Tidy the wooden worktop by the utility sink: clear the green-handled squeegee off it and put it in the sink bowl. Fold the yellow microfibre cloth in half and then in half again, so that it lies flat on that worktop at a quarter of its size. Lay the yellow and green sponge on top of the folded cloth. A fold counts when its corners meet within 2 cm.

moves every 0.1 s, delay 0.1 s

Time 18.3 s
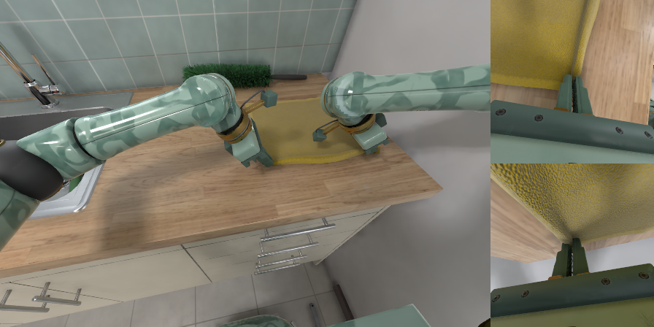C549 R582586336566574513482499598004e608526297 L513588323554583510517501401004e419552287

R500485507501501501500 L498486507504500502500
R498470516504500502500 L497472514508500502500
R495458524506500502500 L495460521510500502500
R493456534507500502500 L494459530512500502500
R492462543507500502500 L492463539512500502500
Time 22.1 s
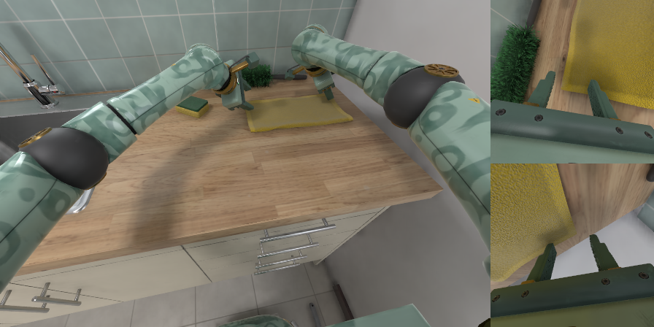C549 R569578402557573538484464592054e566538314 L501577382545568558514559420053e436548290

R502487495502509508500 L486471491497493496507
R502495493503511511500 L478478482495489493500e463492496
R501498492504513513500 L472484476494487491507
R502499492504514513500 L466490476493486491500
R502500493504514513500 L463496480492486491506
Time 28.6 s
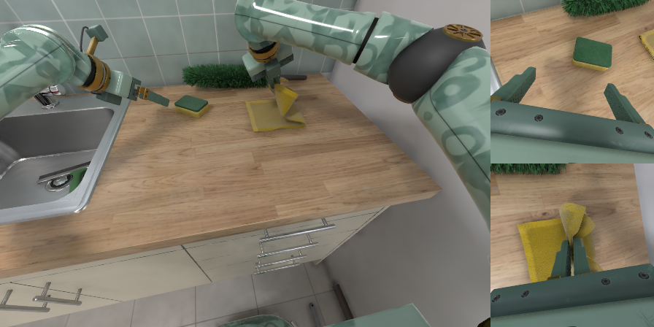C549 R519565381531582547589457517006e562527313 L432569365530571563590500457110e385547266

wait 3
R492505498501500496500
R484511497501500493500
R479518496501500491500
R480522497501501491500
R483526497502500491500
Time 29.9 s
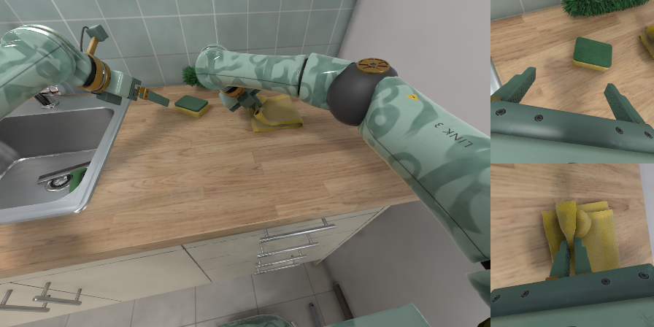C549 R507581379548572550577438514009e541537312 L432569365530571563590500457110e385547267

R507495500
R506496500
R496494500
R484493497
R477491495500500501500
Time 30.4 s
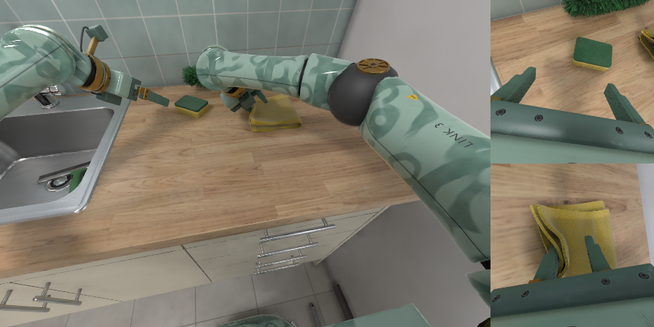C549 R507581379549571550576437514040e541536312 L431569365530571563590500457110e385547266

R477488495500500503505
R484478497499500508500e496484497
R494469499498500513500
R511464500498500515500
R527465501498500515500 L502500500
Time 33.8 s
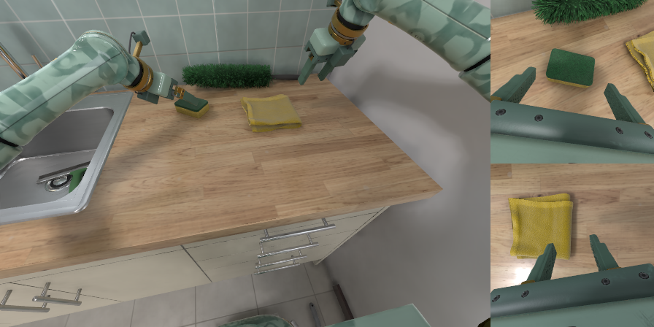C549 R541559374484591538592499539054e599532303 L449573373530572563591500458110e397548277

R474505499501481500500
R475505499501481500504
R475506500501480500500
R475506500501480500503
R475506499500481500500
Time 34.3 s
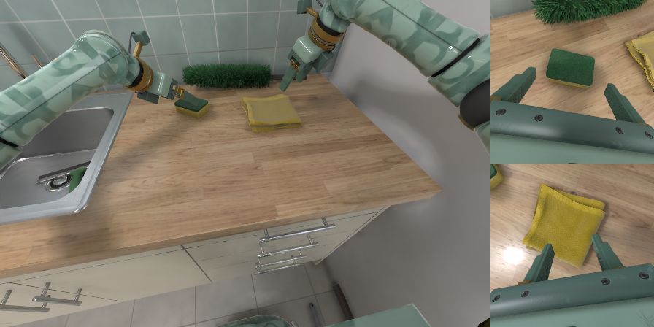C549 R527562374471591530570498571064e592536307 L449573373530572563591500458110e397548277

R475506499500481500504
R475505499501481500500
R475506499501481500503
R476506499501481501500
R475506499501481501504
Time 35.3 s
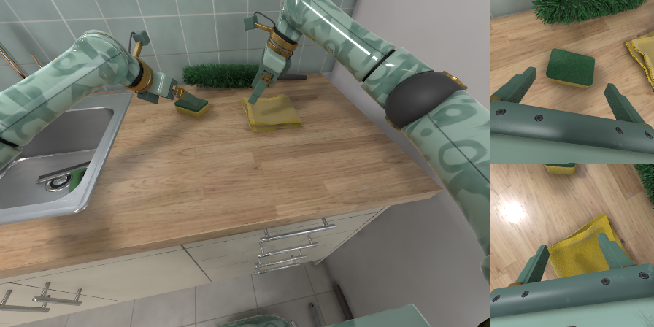C549 R501569373458590506508497600082e569540314 L449573373530572563591500458110e397548277

R479508499501482500503
R480511499501484500500
R483519499501488500500
R488530498
R493533499
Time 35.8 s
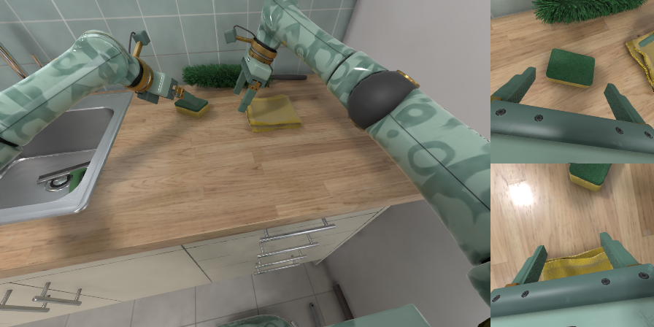C549 R491575372458591495481496598085e553540314 L449573373530572563591500458110e397548277

R497527500
R499517500
hold
R501501499
R501499499
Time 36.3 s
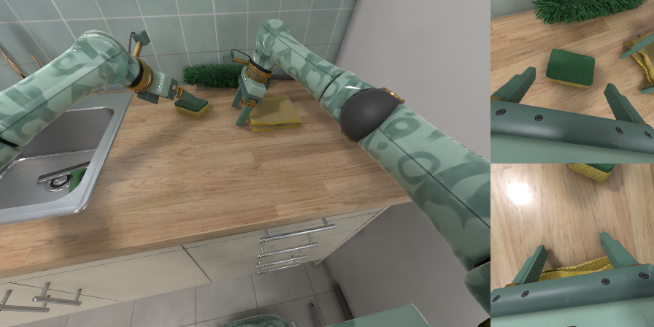C549 R489587372458591495480496598085e552547314 L449573373530572563591500458110e397548277

hold
R502499499
R507499500
R511499500500501500500
R512499500
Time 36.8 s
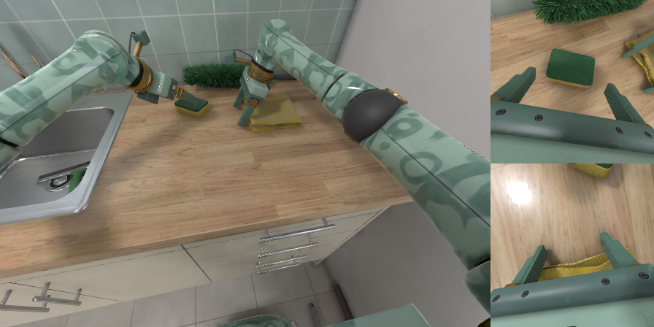C549 R491587372458591495480496598085e553547314 L449573373530572563591500458110e397548277

R511499500
R510499500500501500500e510498501
R509499500
hold
R500498499
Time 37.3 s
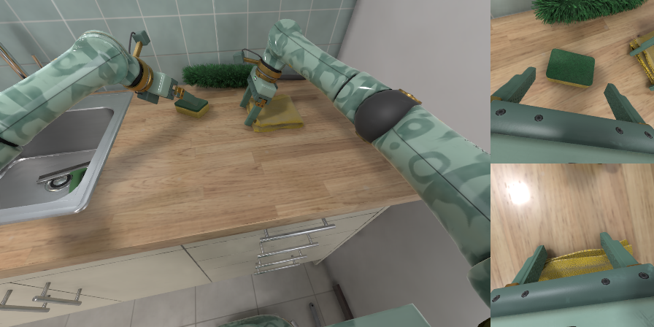C549 R496587373458591496482496598085e559548314 L449573373530572563591500458110e397548277

R494497499
R492496498
R492496498
R494496498
hold
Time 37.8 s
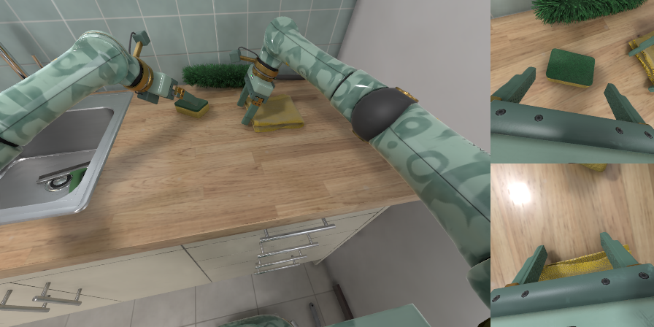C549 R493585372458591496482496598085e557547314 L449573373530572563591500458110e397548277

R499499499
hold
hold
R501487499 L502506503
R502473498 L504513508
R508459497 L506518510
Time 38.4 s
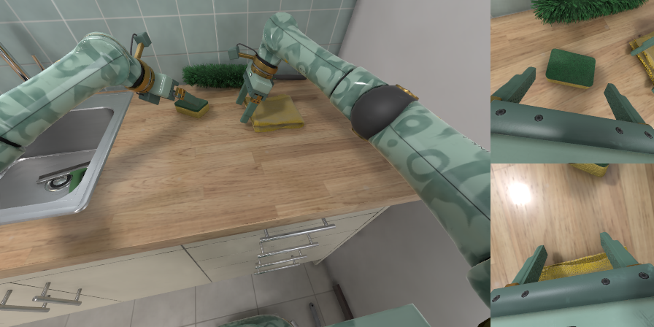C549 R493584372458591496482496598085e556546314 L449574374530572563591500458110e398549277

R516454496499500499500 L505517509501499501500
R532461495499502496500 L505516509
R546474494499504493500 L504516509
R555485494499505491500 L505516508
R558489494498505491500 L504513507500500500470
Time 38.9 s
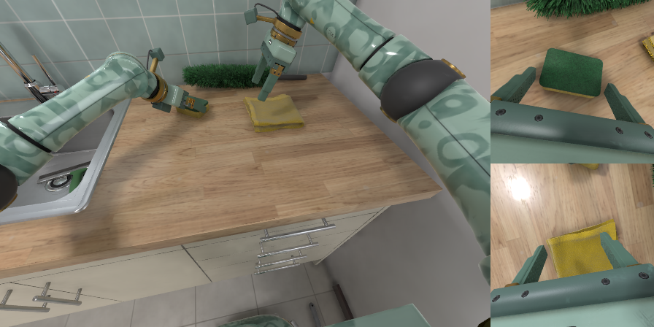C549 R508564370464593497486498599085e565536314 L452584379529572563591500458110e404553280

R558490494498504492500 L502507504
R558491494498504492500 L501500501
R557491494498504492500 L500487497
R555492494498504492500 L499474492
R545493495499504493500 L498463483e483481494
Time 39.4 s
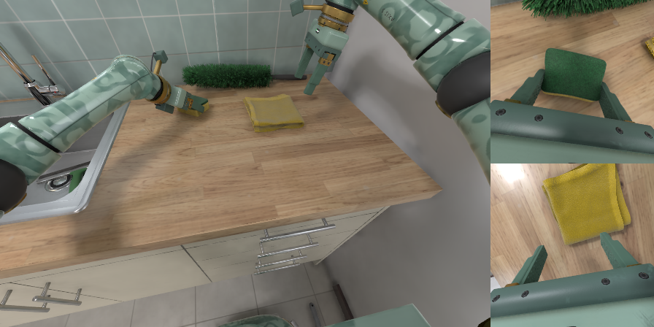C549 R538559368477597497494502600085e583532310 L453584380529572563591500458081e406554281

R532494496499503495500 L497461474
R517496497499501497500 L496468472
L496479475
L498490485
hold
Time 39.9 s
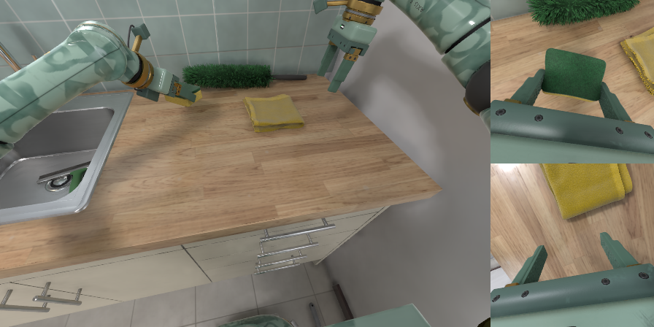C549 R549557367483598496497503600085e590529308 L451569369529572564591501458081e396546276

hold
hold
L511499500
L524499501500499500500
L538500503500498500500
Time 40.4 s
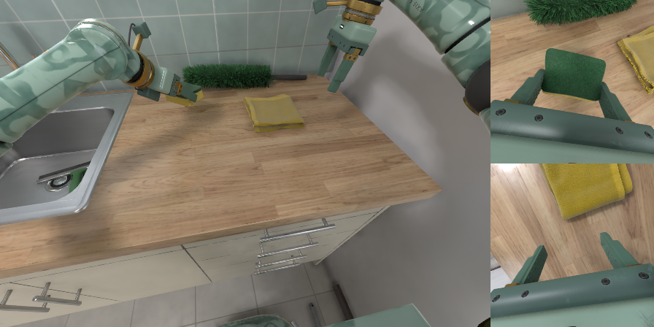C549 R549557367483598496497503600085e590529308 L454568369529572563591500458081e396546276

L547500503500498500500
L552500503500498499500
L552501503500498500500
L552500503500498500500
L552500503500498500500
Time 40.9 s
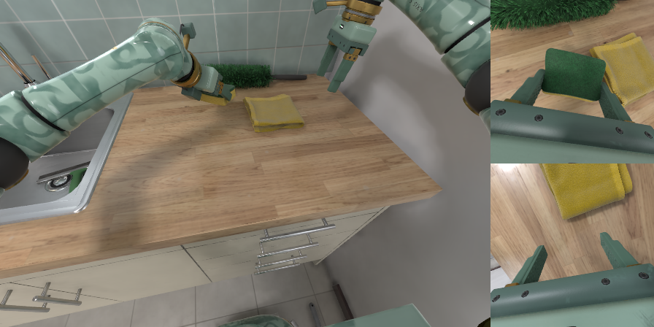C549 R549557367483598496497503600085e589529308 L479569371526572564592500462081e412544285

L552500503500497500500
L551500503e546492509
L551501503501498499500e547492506
L549503503501498499500
L540507502500498500500
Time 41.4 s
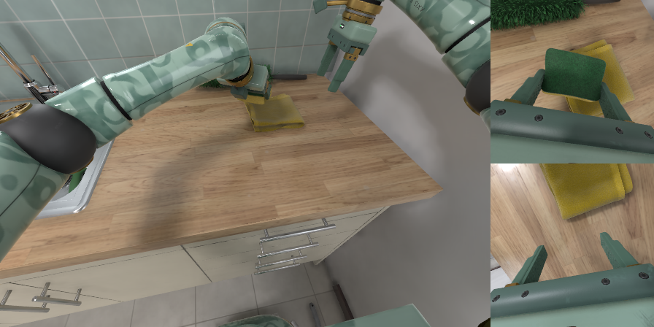C549 R549557367483598496497504600085e589529308 L505570373524572565594500466081e436541290

L529513501500498500500
L517518501
L509521500
L504520500
L501518499
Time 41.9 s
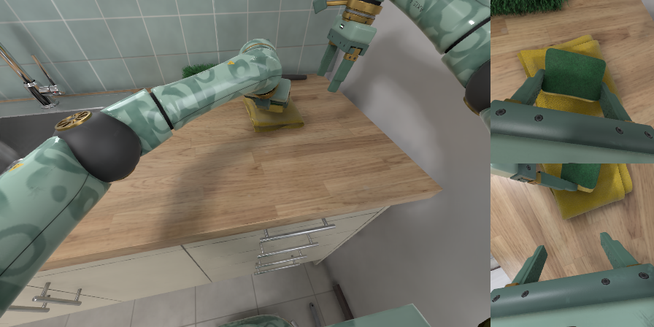C549 R549557367483598496497504600085e589529308 L517578374522572565595500468081e451543290

L500511499
hold
hold
hold
L500500500500500500529
hold
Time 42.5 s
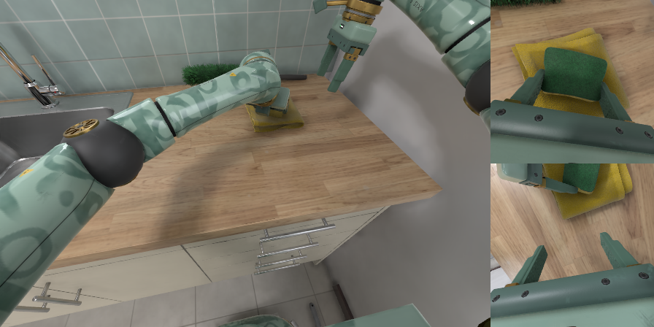C549 R549557367483598496497503600085e589529308 L517582374523572566595500468081e451546290

hold
hold
L499494497
L498486493
L495476488
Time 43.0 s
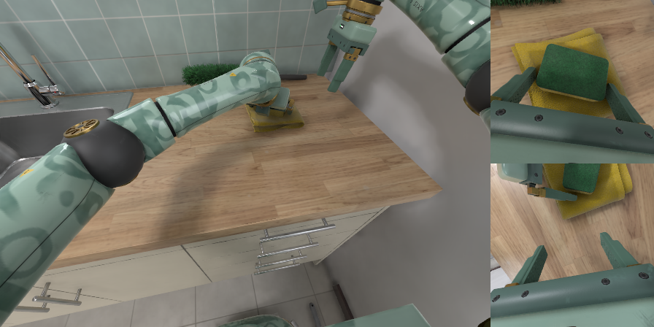C549 R549557367483598496497504600085e589529308 L517582374523572566595500468110e451546290

L493467483
L488464478e474482502
L485465473e470480501
L482467471
L481470471
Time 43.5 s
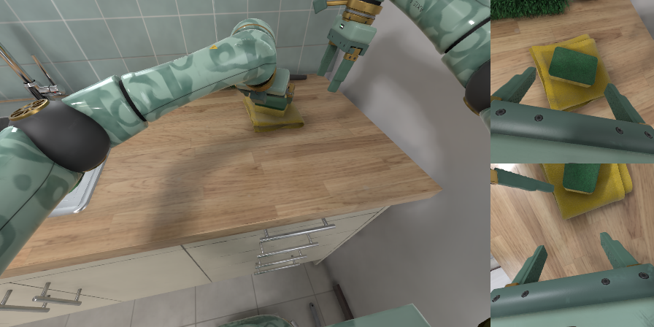C549 R549557367483598496497504600085e589529308 L512566365523572566595500468110e439539291

L482475475
L486481481
L492488488
hold
hold
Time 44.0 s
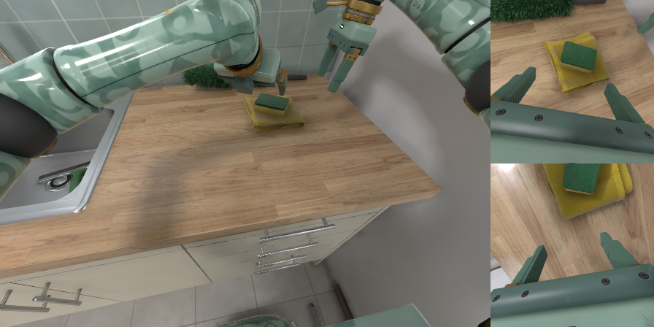C549 R549557367483598496497504600085e589529308 L505555354523572566595500468110e428533290

L500499499
hold
hold
hold
hold
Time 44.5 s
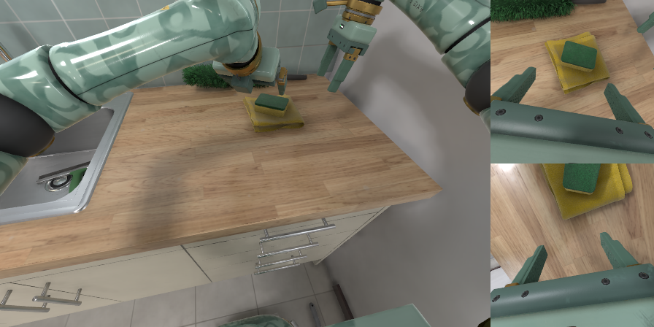C549 R549557367483598496497503600085e589529308 L505554354522572566595500468110e428532289

hold
hold
hold
hold
hold
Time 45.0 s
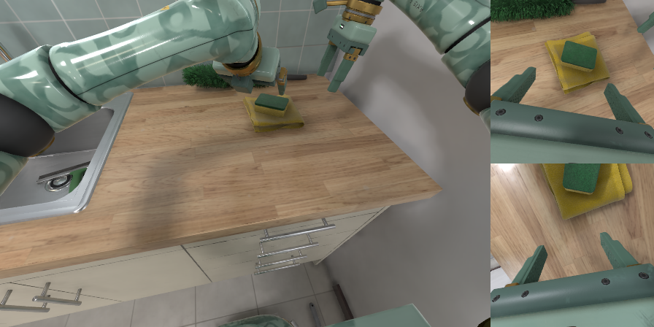C549 R549557367483598496497504600085e589529308 L505555354522572566595500468110e428532289

done
